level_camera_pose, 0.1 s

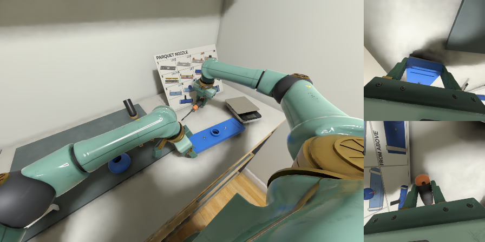R 109 404 571, -6 98 21, 76 18 -63, 33. L 27 422 283, 38 90 20, -47 0 88, 79. Base. Head -37 44. Camera 449, 0 70 72, 100 0 0
R527601393494598521576518437033 L507606321538590520453500588079 B500500500 E500500

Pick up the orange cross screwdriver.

R524597395489595530588523459030 L507606321539590520453501588069
